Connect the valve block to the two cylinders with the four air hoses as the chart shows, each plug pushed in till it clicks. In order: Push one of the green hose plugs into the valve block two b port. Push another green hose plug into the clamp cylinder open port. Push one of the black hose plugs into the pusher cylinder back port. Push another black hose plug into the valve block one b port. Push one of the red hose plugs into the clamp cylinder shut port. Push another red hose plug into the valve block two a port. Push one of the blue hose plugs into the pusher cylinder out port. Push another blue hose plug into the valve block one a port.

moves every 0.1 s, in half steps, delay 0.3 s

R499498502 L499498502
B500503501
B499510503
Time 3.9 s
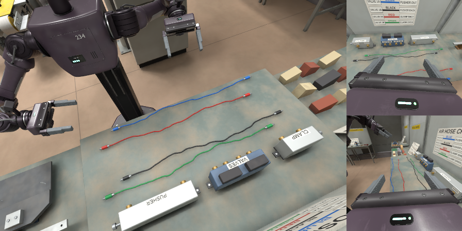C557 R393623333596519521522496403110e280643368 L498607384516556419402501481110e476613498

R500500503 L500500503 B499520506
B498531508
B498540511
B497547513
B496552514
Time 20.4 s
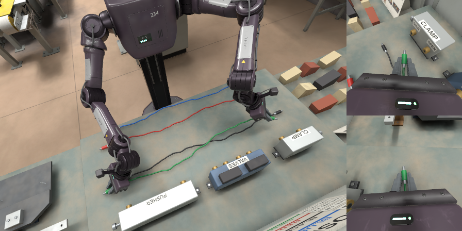C557 R408692280442573465448500585014e387648374 L588677350567573487478502402014e561593423

R585472532496466496500 L503504500501528501500
R592484534495466494500 L501506501501528501500
R591486532493466493500 L501504501501528499500
R591488535495466491500 L501504501501526499500
R591490535497466491500 L500504500500526500500
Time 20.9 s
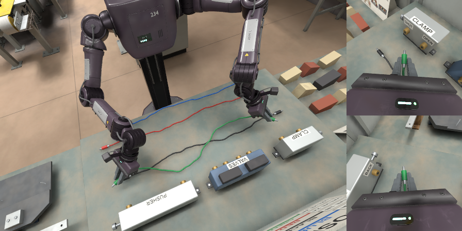C557 R425677287455573448427504568014e384650377 L589678350563573473456504410014e567591432

R592492534497464491500 L500504500500528500500e520510536
R592496534496464493500 L500504500501528499500
R592500536496466493500 L500506500501528499500e517518536
R591500535497466491500 L500504497501528499500
R594504535499464490500 L500504500501528499500e512512530
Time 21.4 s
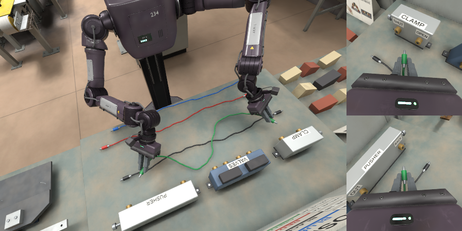C557 R451674296480573434409512541014e388654380 L589679350554573458434505425014e573591442

R594508535499464490500 L499504499500526500500e511514529
R594510535499466490500e532514514 L499506499500524500500e508520526
R592512534500466492500e536516515 L500502497499522499500
R592516536500464492500e535512511 L501504499501520499500
R590516536502466490500 L500502497501516499500
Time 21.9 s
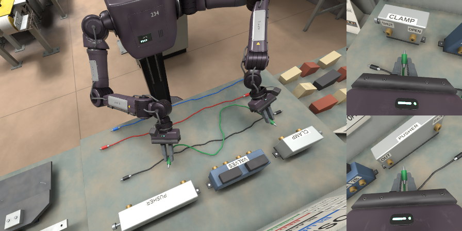C557 R478675305509572431402520508014e393656382 L590681349542573446417507444014e577594452

R581516533502468490500 L500502494500514500500
R573512527502472493500 L500502492500510500500
R562510519502476493500 L503504489500506500500
R549510508500482494500 L503504483
R533512494502490496500 L503502483
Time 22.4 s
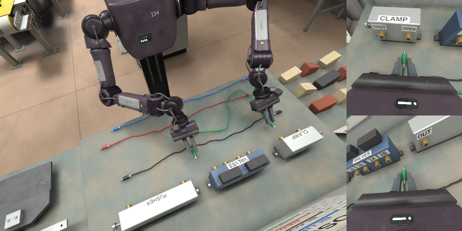C557 R503680315536570439407528477014e403659385 L591683347533573440409508460014e578596456

R520510481501494499500 L502500484
R511506476 L503500489
R506502480 L502498490
R503500486 L503496492
R502498487 L502496493
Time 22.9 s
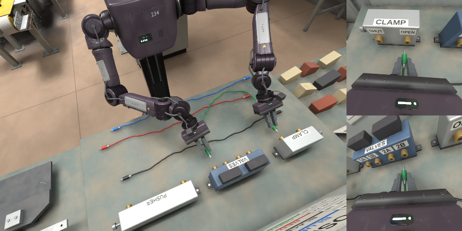C557 R516684315547570446412531464014e410658384 L593684343531573439408508463014e577597452

R502498490 L500498494
R500498492 L499498496
R500496494 L499496496
R500496494
L497498500
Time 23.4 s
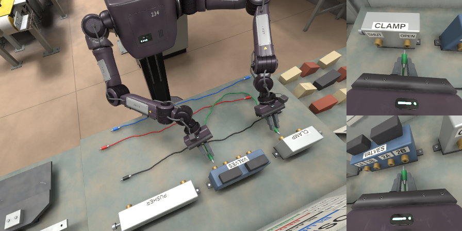C557 R518684310547570446412531464014e413655382 L594685340531573439408508463014e576597450

L499498501
hold
hold
hold
hold
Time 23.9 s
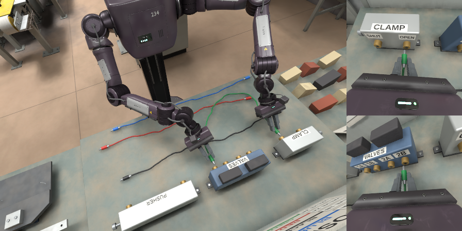C557 R519684309547570446412531464014e414655381 L594685339531573439408508463014e576597449

R496500501 L497498500
R494500500 L494498497
hold
hold
hold
R494496497 L494496497
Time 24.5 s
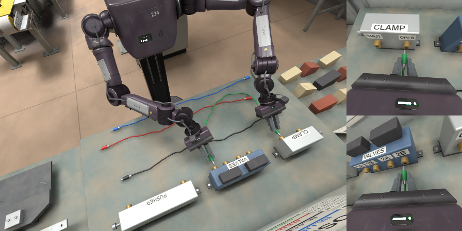C557 R519684309547570446412531464014e414655381 L594685339531573439408508463014e576597449

R492496491 L492496491
R495498486 L496498487
R499498484 L500498486
R503496486e518494499 L503496486
R505498487 L505496482
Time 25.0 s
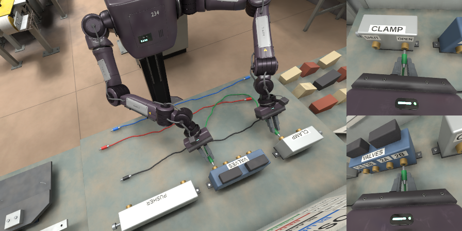C557 R518684307547570446412531464014e413655381 L593684337531573439408508463014e575597447

L508496482
hold
hold
L502494493
R499498496 L497494500
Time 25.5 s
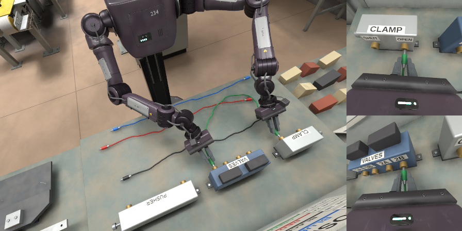C557 R519684305547570446412531464014e416653380 L593685337530574440407508463014e574598445

L496494501
L496494501
hold
hold
L499496501499500499500
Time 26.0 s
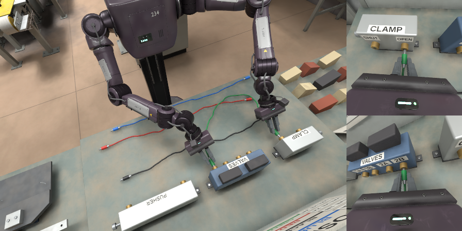C557 R519684304547570446412531464014e416653380 L593685337531573440408508462014e575598446

hold
L497498503
hold
hold
hold
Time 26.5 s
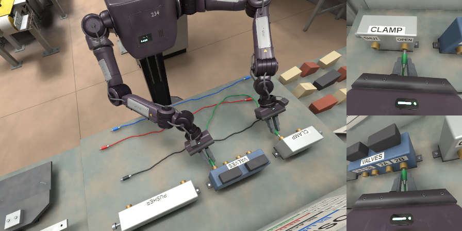C557 R519684304547570446412531464014e416654380 L593685337531573439408508463014e575598447

L498496504
L500496506
L500496500
L500498494
L500498489
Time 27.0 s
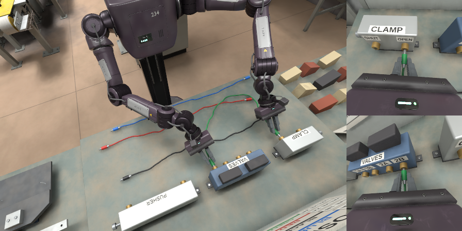C557 R519684304547570446412531464014e416654380 L594685338531573439408508462014e575597447

L503496489
hold
hold
hold
R502498490 L506496483
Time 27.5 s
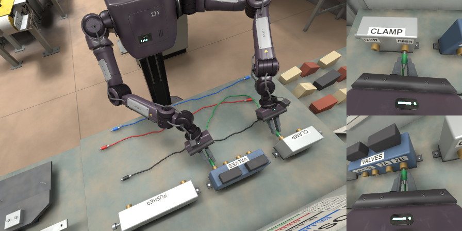C557 R519684304547569446412531464014e416654380 L594685336531573439408508463014e575598446

R505498479 L509496475
R508498473 L509496472
R509498469 L512498469
L511498471
L509498475
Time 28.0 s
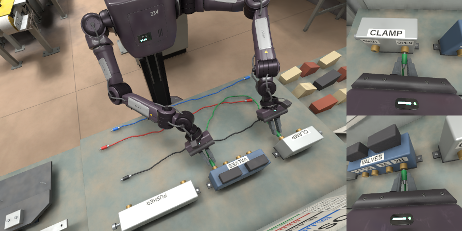C557 R519684304547571447412531464014e418652380 L594685335531574440408509463014e574598443

R502498490 L506498483
R499498499 L503498492
R496498504 L500498497
R493498507 L500498500
L499498499
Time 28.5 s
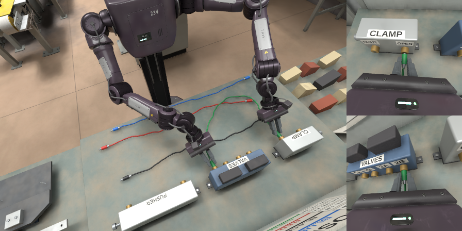C557 R520684303547570446412531464014e419651379 L595685335531574441408509463014e573598442

hold
hold
R496496501 L502498490
R496496498 L505496482
R499496496 L509496475
R500498494 L512496469
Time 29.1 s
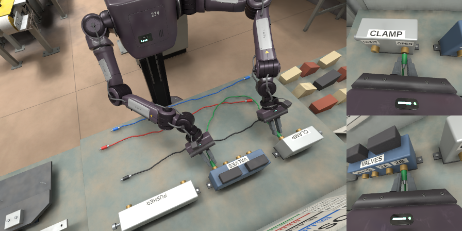C557 R520684303547569446412531464014e417653379 L595685335531573440408508463014e574598445

R500498494 L514496468
R499498496 L511498473
R496498498 L503498489e499500496
R496498501 L500498500e504498504
R494498503 L497498506e504498507
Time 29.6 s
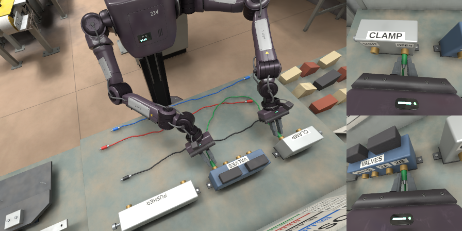C557 R520684303547570446412531464014e418651379 L595685334530575441407509463015e573599441

R493498504 L496496507e503500506
R493498504
hold
hold
R494498500500502500510 L497496503500500500510
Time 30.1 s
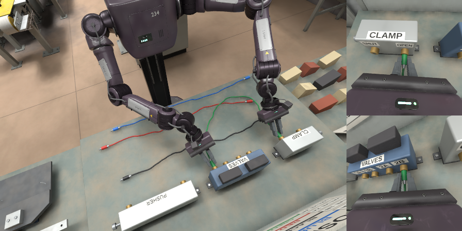C557 R520684303547570446412531464014e417652379 L595685334531573439408508463014e574597443

R496498498500502500512 L497496500500500500513
hold
L499496501499500499500
hold
R497494503500500500506 L497494503500500500505
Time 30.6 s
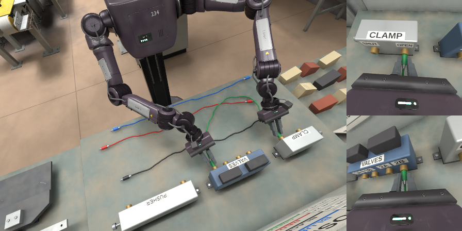C557 R520684303547569446412531464014e417652380 L595685334531573439408508463017e574597443

R493472515 L491474514
R484446526500502500505 L489450527499498499505
R460438527499512501500e486516508 L493440539499486499500
R434446518498522504500 L500448544499474501500
R422468502498528507500 L506466538500468503500
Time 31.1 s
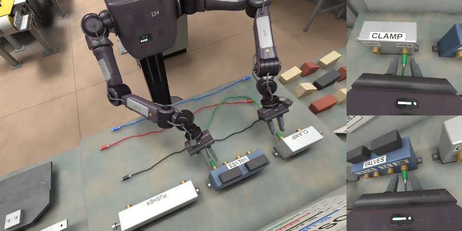C557 R519680304547570445412531464037e416652380 L594681335531573439408508463037e574596445

R418488486500532508500 L510482531500466503500
R414500482501534510500 L513492526500466500500
R416500484500536508500 L513494526500466500500e492496474
R415498486500536508500 L513496529499464501500e491496473
R414496488501536510500 L511494529499464501500
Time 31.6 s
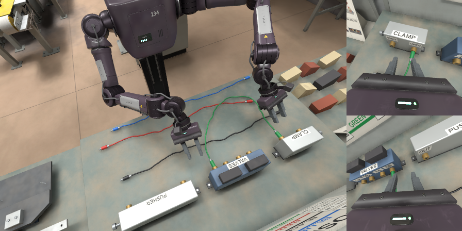C557 R500671306529571436404526486037e408656381 L596671346545573448420507440037e576593452

R414496488501534510500 L511498529499466501500
R414500488503534509500 L512500527499466501500
R414502488503536509500 L512500527499466501500
R415504489503534509500 L511502526499466501500
R417506491504534507500 L512506527499466499500
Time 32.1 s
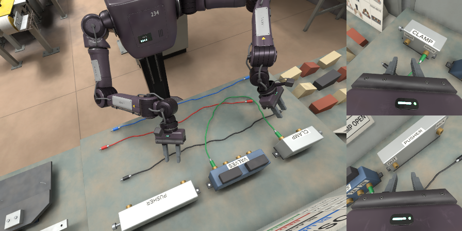C557 R477670301500573431403518519037e400654379 L600671353558573465444504417037e575593447

R415510492504536507500 L511508529499466499500
R415516492504534507500 L509514530499464501500
R417520491504534507500 L511520529497464500500
R418528492507534507500 L509528527497466500500
R420534494505534506500 L509534527500468500500
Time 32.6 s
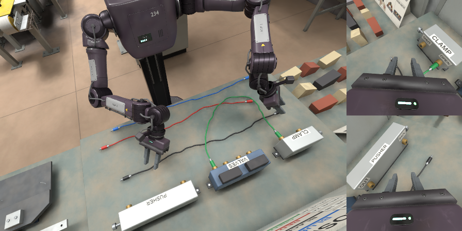C557 R454673298473574438414510550037e394652377 L604673360566573484474502403037e572595440

R432534495504530504500 L508532523500474500500
R448528497504522504500 L504524518499480499500
R460518499503516503500 L502516514499486499500
R470512501501512501500 L501510510497490500500
R482508501501508501500 L500506508499492501500
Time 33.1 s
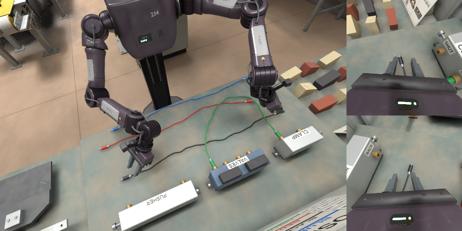C557 R434681296452574454433503574037e389652378 L607682366568573503503501400037e568601432

R487506501501504501500 L500506506500494500500
R492502500500502500500
R493502501500502500500 L498500504
hold
hold
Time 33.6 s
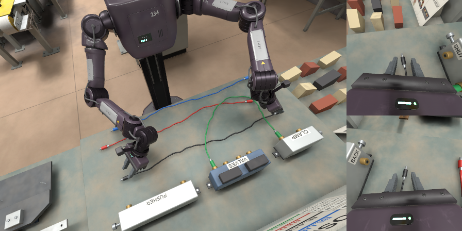C557 R428685295447574459439500579037e389652378 L608685368567573508512500401037e566603430

R499498501 L499498501500498500500
L499498501
L497498503500500500500
hold
hold
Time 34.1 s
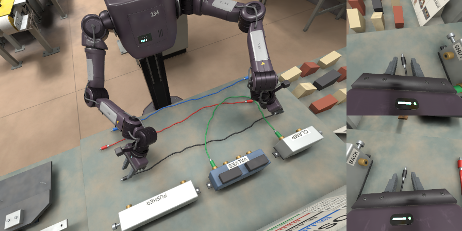C557 R427685295447574460440500580037e389652378 L608685369567573509513500401037e566603430

hold
L499498501
R492512497500502500500 L501510501500498500500
R482532490500506500500 L507534502500492500500
R481544488500508500500 L508546503500490500500
R486542491 L506542503
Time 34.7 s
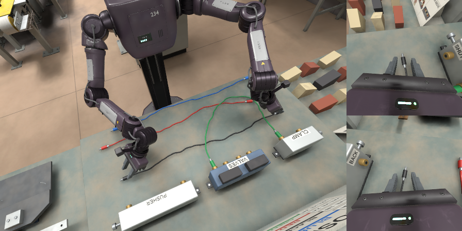C557 R427685295447574460440500580037e389652378 L608685369567573509513500401037e566603430

R493528498 L503526503
R497510503
hold
L497498503
R499498501500500500462 L499498501500500500463
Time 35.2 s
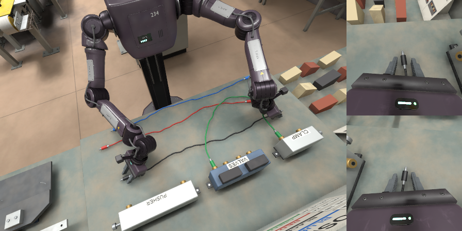C557 R424695293445574462443500582037e389652378 L610695369567573512518500402037e563609426

L499498501
hold
hold
hold
hold
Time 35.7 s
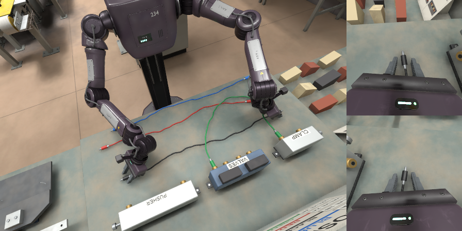C557 R424695293445574462443500582037e389652378 L610695369567573512518500402037e563609426

hold
hold
R499500501
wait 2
R505470506501494499500 L489468500500506500500e506480503
R515440510501488499500 L476438495500512500500e517458512
R515428510500478500500 L462424489499520499500e514452515
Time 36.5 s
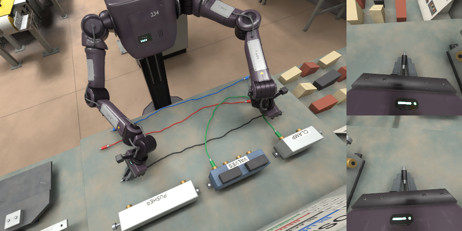C557 R424695293445574462443500582014e389652378 L610695369567574512518500402014e563609426

R514432506500470500500 L448428480499528499500e514454515
R509448497501466501500e483500505 L440446471499534501500
R502468493501466501500 L437470466499536501500e505482509
R497480489500464503500 L439484462497536500500
R498482486500464503500 L436484459497536500500
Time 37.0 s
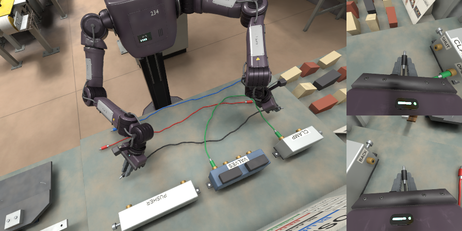C557 R428679294454575452428500570014e386651379 L600679365568573498499499400014e567599431

R496488490501464501500 L435488463497536503500
R496490490501464501500 L433492464497536503500
R497494491500466503500 L435494463496536501500
R497498489500466503500 L435498463496536501500
R497504489501464501500 L435502463497536503500e499494496
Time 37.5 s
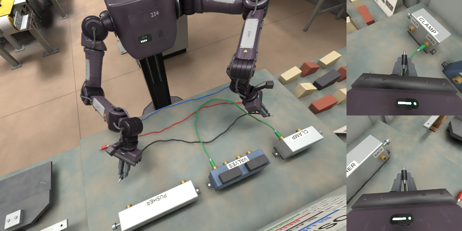C557 R428675290471575440409497541014e381655383 L583675354563573474465497407014e569595434

R497506491500464500500 L433506464497536503500
R497508491499464501500 L433508464497536503500
R497512491500464503500 L432512466497536503500
R499514490500464503500 L432514466498538504500
R499516490500466503500 L434516466498536504500
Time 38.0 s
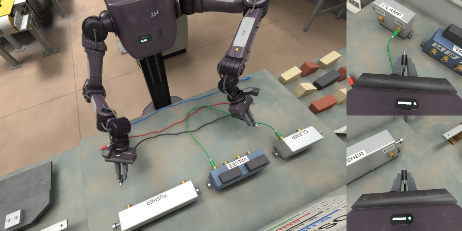C557 R427675287491574434400495508014e379659390 L565676343549573452435494424015e569594434

R497516491500468500500 L439516467497534503500
R500516492500472500500e507502499 L443516472497530503500e491502484
R502514490499476501500 L455514473497524503500
R502510487499480501500 L467510474499520501500
R505510482500488500500 L484512474501514501500
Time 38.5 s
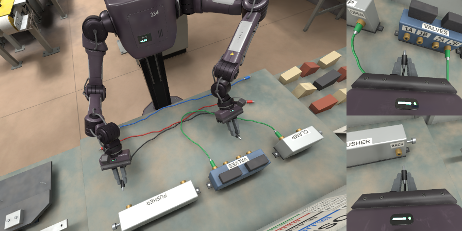C557 R427680284511574434403493475014e379661393 L547680333528573438414491450015e568595432

R509508478500494500500 L498510472500506503500
R509506478 L505508473499502501500
R508502482 L509504480
R507500487 L507500485
R506496489 L506498489
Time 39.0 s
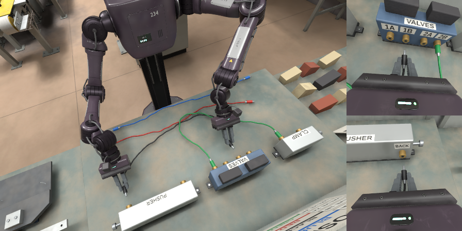C557 R429684278519574436408492463014e379660391 L541684324518573434408489462015e565597428

R505498490 L506498492
R504498493500498500500 L504498493
R503498494 L503498494
R503498497 L502498496
hold
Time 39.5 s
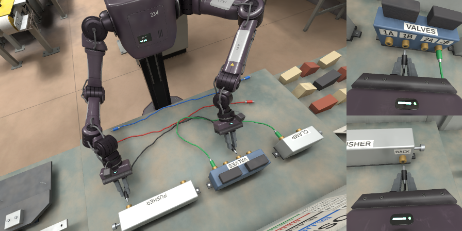C557 R430684274519574436408492463014e381658387 L543685320518573434408489462015e563598426

hold
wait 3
R503496503 L503498503
hold
L503498503
R500498503
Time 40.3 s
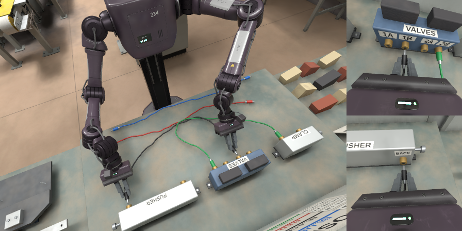C557 R431684273520574436408492462014e381657386 L543685319518573434408489463015e563598425

hold
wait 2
R500498500 L499498499
R502498496 L499498493
R503498492 L502498490
R506498489 L505498487
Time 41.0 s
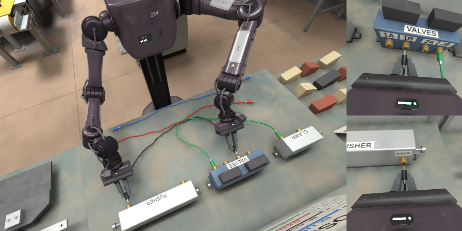C557 R431684273520574436408492462014e382657386 L544685319518573434408489462015e563598425

R506496489 L506498489
R505496490 L505498490
R504498493 L504498493
L504498493
hold
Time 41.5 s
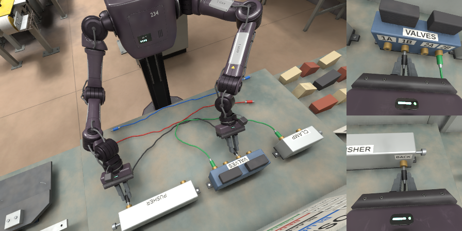C557 R432684271519575436408492462014e383656383 L544685316518573434408489463015e561599423

hold
R507498485 L507498485
R512498475e519490482 L511498473
R512498475 L512498472
R512498472 L514496468
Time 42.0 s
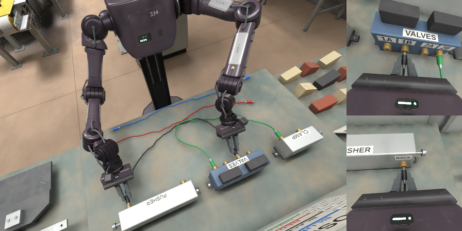C557 R432684270519575436408492462014e383655383 L545685315518574435408489463015e561599423

L514496468
R509498483
R506498492 L508496482
R501498499 L503496492
R500498506496500498500 L501496499
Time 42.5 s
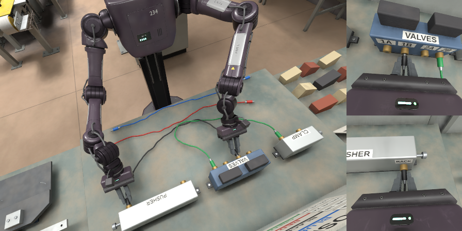C557 R433684268519576437408491462014e387653380 L545685314517575436408490463015e558600420

R498498510 L501496501
L501498501
hold
hold
R501496504 L505498490
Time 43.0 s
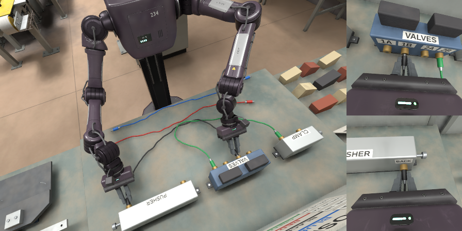C557 R433684268519574436408491463014e384655382 L545685314518574435408490463015e560599422

R503496500 L509496480
R503496497 L513496473
R504496496 L515496466
L515496466
L513496473
R503498500 L507496487e499496496
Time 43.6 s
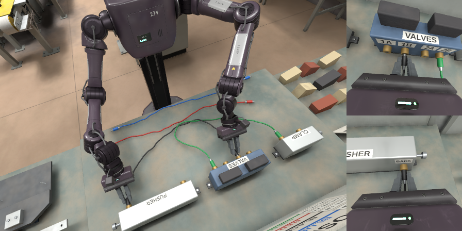C557 R433684268519574436408491462014e385654381 L545685314518575436408490463015e559600421

R501498504 L503496497
R498498507 L500496503
L497496506
R498496507
hold
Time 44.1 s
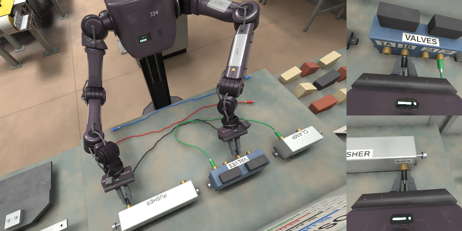C557 R433684268519575436408491462014e385654381 L546685313518574436408490463015e559599421

hold
hold
L500496503499500499510
R498496507 L500496503499500499507
hold
L500496503499500501500
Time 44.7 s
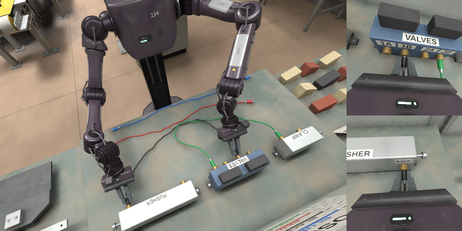C557 R433684268519574436408491462014e384655382 L546685313518573435408490462015e560599421

hold
hold
L500498506
L497498511
L495498515
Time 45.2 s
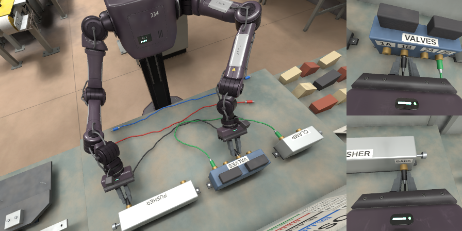C557 R433684268519574436408491462014e384655382 L546685312518573434408489462022e560598421

hold
hold
L501498504500500500478
hold
hold
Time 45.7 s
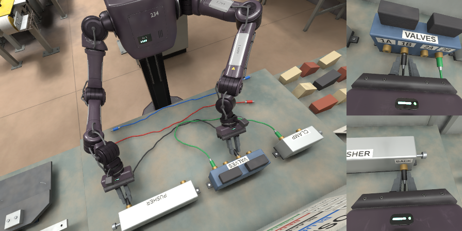C557 R433684268519574436408491462014e384655382 L545685314518573434408489462022e560598422

hold
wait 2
L500496503
R500496506 L504496493
R501496501 L509496483
R501496499 L512496475497500500500
